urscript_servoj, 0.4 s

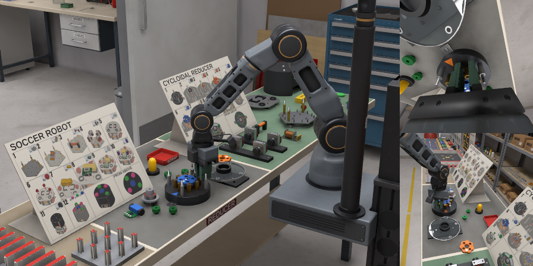R joints -33 22 116 0 42 146, 396 220 64, -1 -1 -100, -92 38 0, 13. Torso joints 490. Base. Camera -544 1677 899, 51 -78 -37, -84 -54 -2
servoj([-0.5806, 0.3892, 2.0241, -0.0075, 0.7386, 2.5513])
rq_move(221)
set_torso([0.490])
set_base([0.000, 0.000, 0.0000])

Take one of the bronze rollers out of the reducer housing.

servoj([-0.5703, 0.2956, 1.9821, -0.0021, 0.8712, 2.4278])
rq_move(227)
set_base([0.000, 0.000, -0.0003])
